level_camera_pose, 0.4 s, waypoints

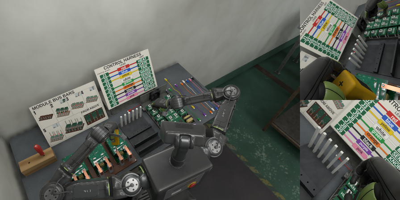R 104 1166 847, -8 100 6, -78 -10 62, 9, tips 17 30 106, 18 64 108, 6 43 74, -10 40 66, -22 39 59. L -143 1055 595, 3 100 1, -16 1 -99, 35, tips 21 -21 124, 21 -73 126, 5 -69 125, -13 -64 122, -27 -66 109. Base. Camera 1339, 4 78 63, 100 -5 0
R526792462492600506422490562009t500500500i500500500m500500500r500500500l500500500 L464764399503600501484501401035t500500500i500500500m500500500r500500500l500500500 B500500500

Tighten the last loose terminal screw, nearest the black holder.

Ri499499500l500500499 L464763399502600502492502400020t489458482i499527491m500512495
